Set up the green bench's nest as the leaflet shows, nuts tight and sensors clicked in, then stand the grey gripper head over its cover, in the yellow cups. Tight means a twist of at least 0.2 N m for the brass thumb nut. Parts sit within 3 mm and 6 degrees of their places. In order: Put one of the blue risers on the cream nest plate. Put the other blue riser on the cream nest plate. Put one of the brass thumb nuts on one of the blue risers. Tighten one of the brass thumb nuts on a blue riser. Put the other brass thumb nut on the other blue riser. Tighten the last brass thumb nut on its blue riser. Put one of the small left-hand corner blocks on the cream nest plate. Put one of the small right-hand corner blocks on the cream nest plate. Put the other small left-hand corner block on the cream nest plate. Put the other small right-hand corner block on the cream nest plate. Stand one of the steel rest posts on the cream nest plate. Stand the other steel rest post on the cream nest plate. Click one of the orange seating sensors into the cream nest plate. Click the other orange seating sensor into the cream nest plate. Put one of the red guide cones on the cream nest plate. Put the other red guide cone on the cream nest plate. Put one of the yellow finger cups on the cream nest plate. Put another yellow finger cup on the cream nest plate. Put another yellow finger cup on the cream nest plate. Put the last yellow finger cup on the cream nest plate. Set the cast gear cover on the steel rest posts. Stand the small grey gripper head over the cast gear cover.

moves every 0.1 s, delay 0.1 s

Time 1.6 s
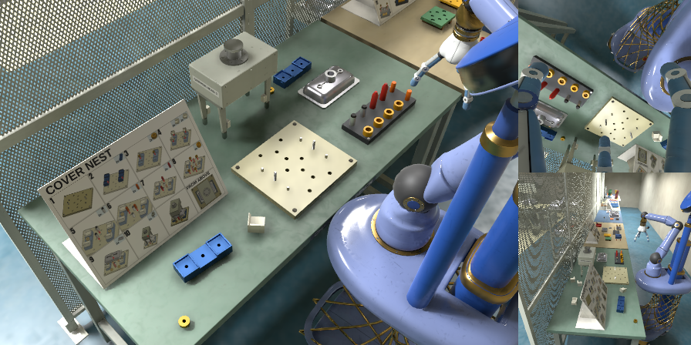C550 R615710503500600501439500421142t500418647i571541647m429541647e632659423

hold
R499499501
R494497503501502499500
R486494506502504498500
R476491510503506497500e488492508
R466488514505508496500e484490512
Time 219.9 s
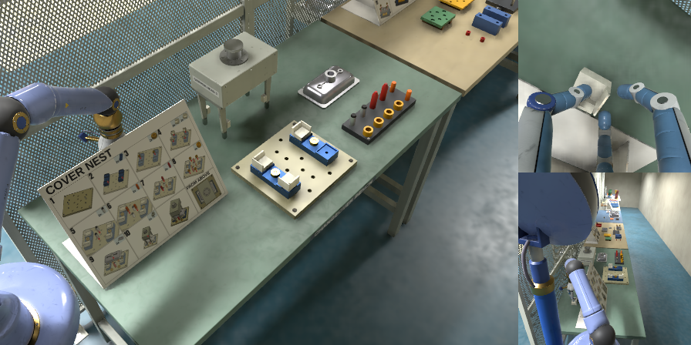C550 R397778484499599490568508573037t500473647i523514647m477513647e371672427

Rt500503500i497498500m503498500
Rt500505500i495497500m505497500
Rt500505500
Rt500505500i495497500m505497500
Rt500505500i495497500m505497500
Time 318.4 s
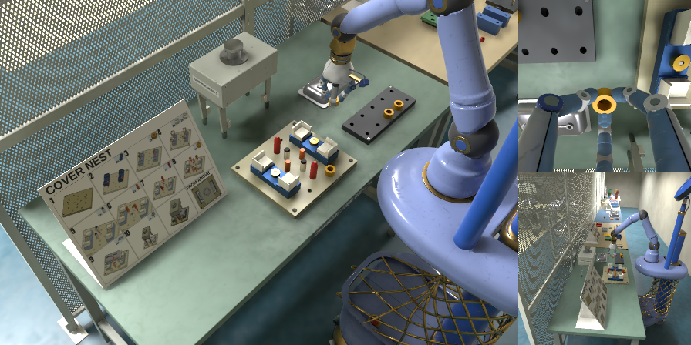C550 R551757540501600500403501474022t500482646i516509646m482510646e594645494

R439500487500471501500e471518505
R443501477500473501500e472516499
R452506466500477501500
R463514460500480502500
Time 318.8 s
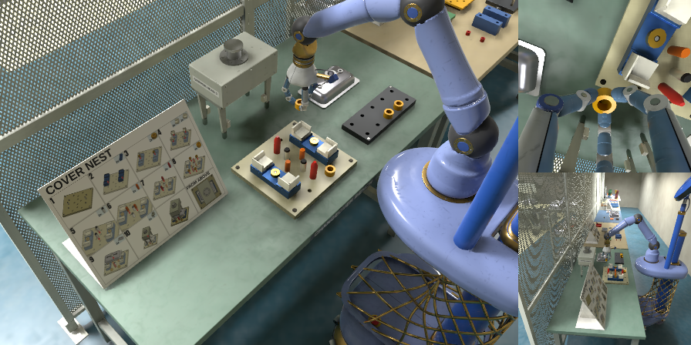C550 R523757534501600500426501433022t500482646i516509646m482510646e582652497

R475527467500484502500t500517492i479489488m523487486
R486535479500489501500t500514493i482491490m520488488
R494531491500494500500t500516492i479489488m522487486
R498520498t500519490i477488486m525486484
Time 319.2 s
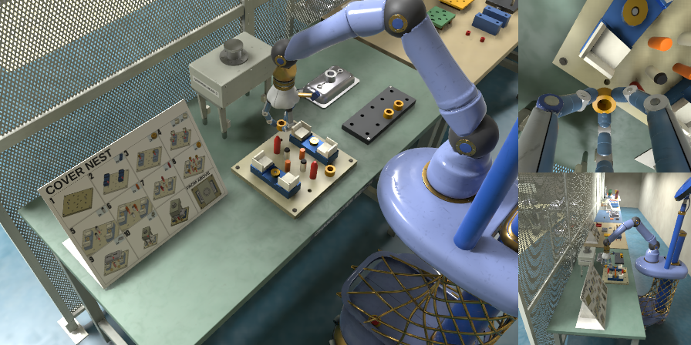C550 R511767521500600500444500417022t500482646i516509646m482510646e573658496

R500509500500500501500t500520490i476487485m526485483
Rt500514494i483491491m520489489
R501500500t500513494m519489489
hold
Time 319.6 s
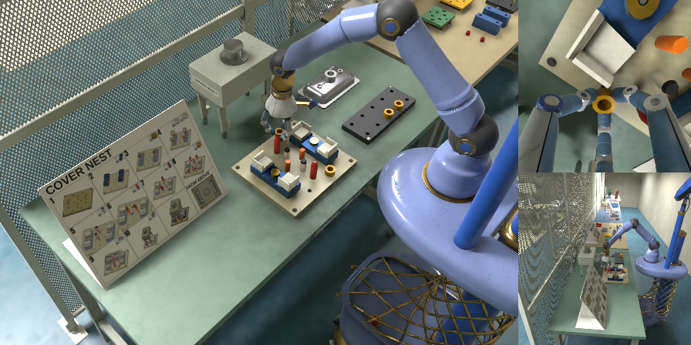C550 R510773521500600500445500417022t500482646i516509646m482510646e571660497

hold
R502502500501500501500
R504504500501500502500
hold
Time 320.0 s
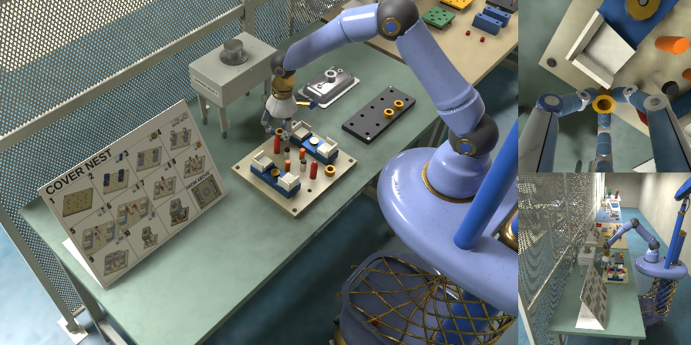C550 R511773521499600500445500417022t500482646i516509646m482510646e572660497

R502501500
hold
hold
R500500500500500499500
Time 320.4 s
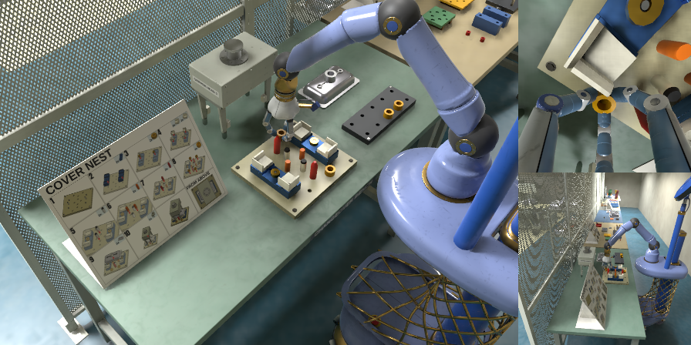C550 R512774521498600501445499417022t500482646i516509646m482510646e572659497

R499500500500500498500
R499501500
R500502499
R500504500
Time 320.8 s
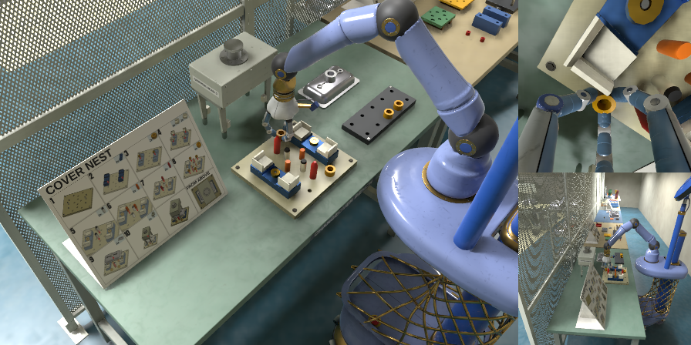C550 R511774521500600501445500417022t500482646i516509646m482510646e571660497

R500506500
R500507500
R500506500
R500504500
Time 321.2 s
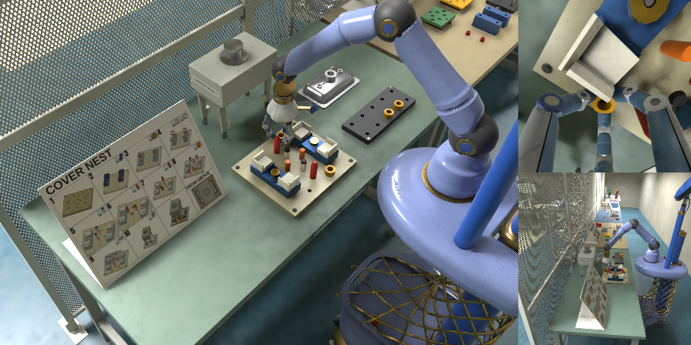C550 R511777521500600501445500417022t500482646i516509646m482510646e570661497

hold
Rt499516492i481490489m522488487
Rt499518491i478489487m524487485
Rt499515493i482491490m520489489
Rt500505498i494497497m507496497
Rt500499500i501500500m499500500
Rt500498500i501501500
Rt500498500i501501500m499501500
Rt500498500i502501500m498501500
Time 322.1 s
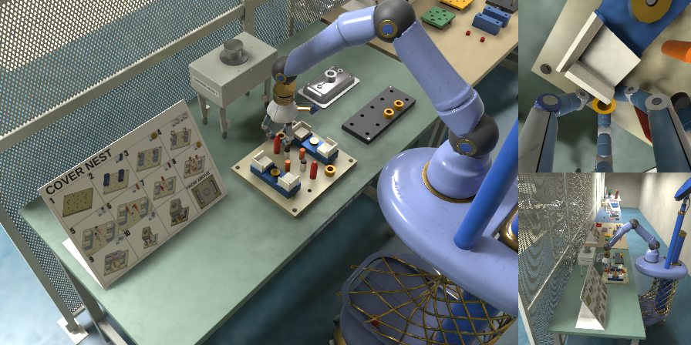C550 R511777521500600501445500417026t500479646i518510646m480511646e570662498

Rt500494500i505503500m495503500
Rt500494500i506503500m495503500
Rt500495500m497502500
hold
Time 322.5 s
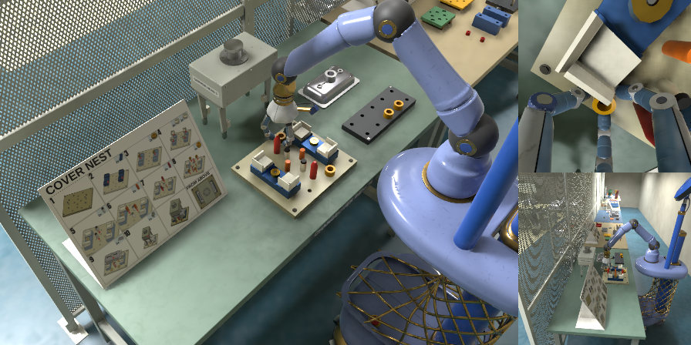C550 R511778521500600501445500417037t500474646i523513646m476514646e570662498

R500498500i501501500
R500489500
R501479500
R503469501500502500500
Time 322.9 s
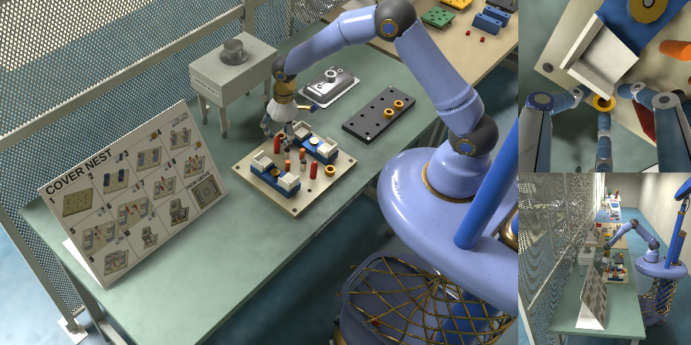C550 R511775521500600501445501417040t500472646i524514646m476514646e571661497

R507463502500505500500
R522468507500509500500
R539477512500512500500
R552488517500515500500
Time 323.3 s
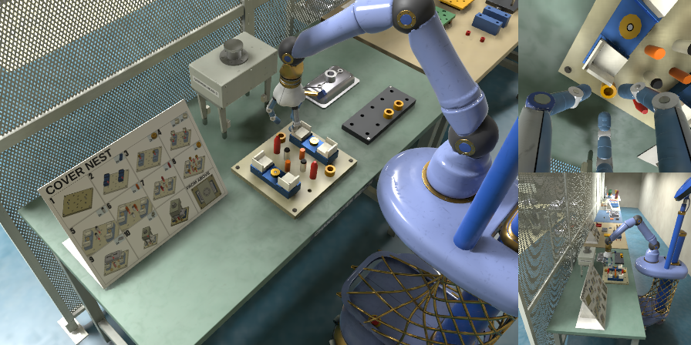C550 R518761523499600501437500422040t500472646i524514646m476514646e578653494

R559495519499518499500
R561499519499521499500
R560499519500522499500
R560499519500522499500
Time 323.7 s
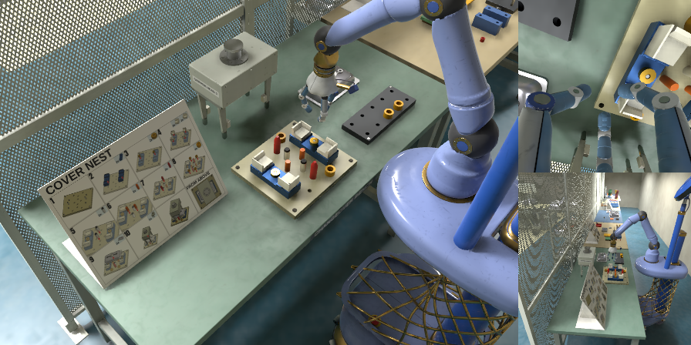C550 R542759530499600501419500442040t500472646i524514646m476514646e591645492

R561499519499523499500
R560499518499523499500
R560499518500522499500
R559499519500521499500
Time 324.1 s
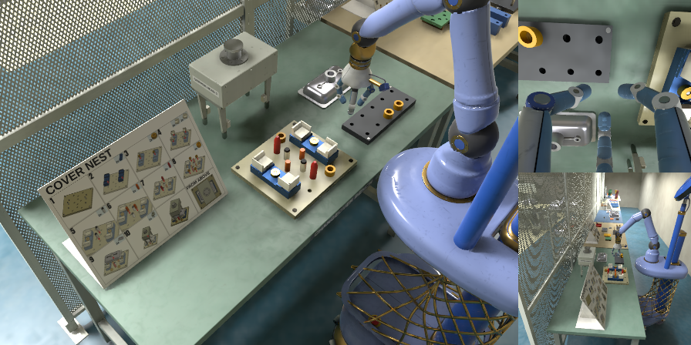C550 R567759538499600500404499471040t500472646i524514646m476514646e602640491

R559500519500520499500
R556506518500517499500
R549514515500514499500
R532526511500510499500
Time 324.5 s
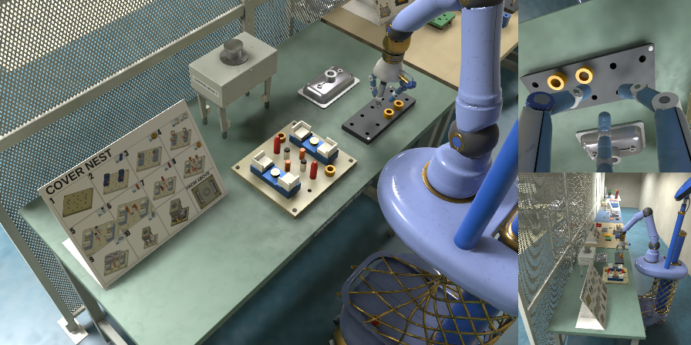C550 R591760546499600500400499498040t500472646i524514646m476514646e610639491

R515535505500507499500
R505535502500504499500
R501528500
R500516500
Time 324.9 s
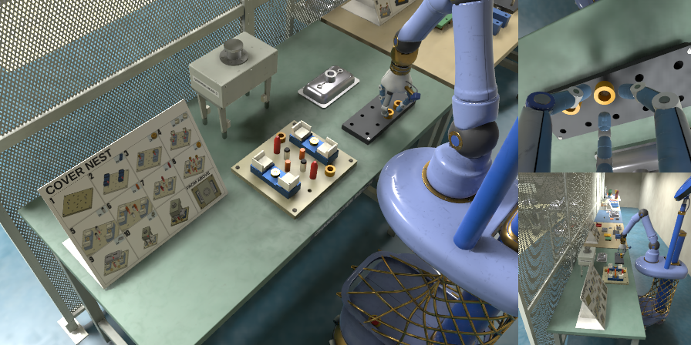C550 R598774548500600500400500507040t500472646i524514646m476514646e609643501

hold
hold
hold
Rt500502500i498499500m502499500
Rt500504500i496498500m504498500
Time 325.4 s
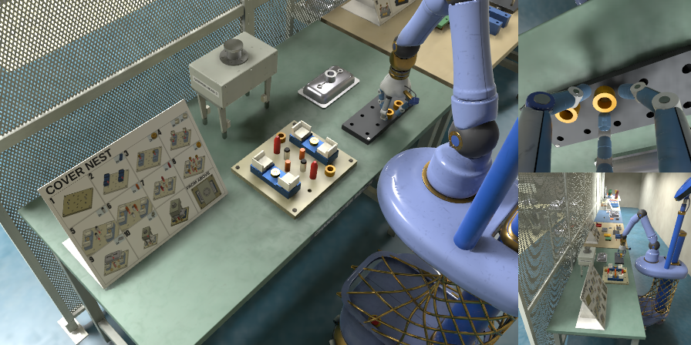C550 R598776548500600500400500507040t500472646i524514646m476514646e608645504

Rt500504500
Rt500504500i496498500m504498500
Rt500504500i496498500m504498500
Rt500504500i496498500
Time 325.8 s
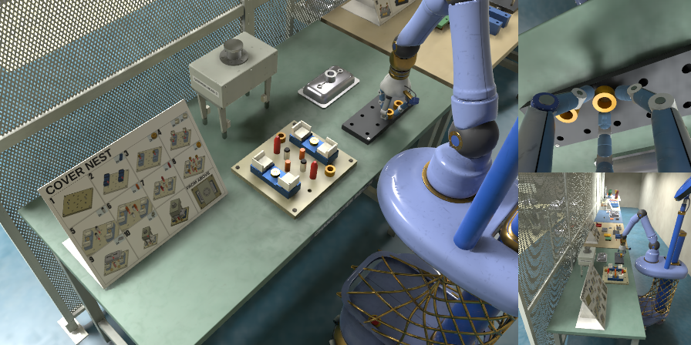C550 R598776548500600500400500507030t500477646i520512646m480512646e608645504

Rt500504500i496498500m504498500
Rt500499500i501500500m504498500
Rt500507497i491495496m509495496
Rt500515493i481489490m517490490
Rt500516493i480489489m517490490
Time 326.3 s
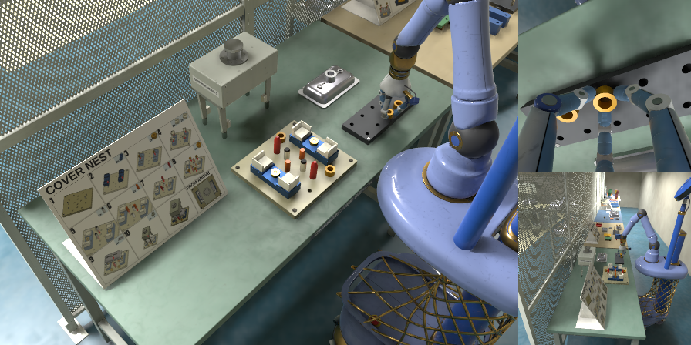C550 R598776548500600500400500507026t500479647i519511647m482510647e608645504

R500495500i482490490m517490490
R500489500
R500485500
R499481500
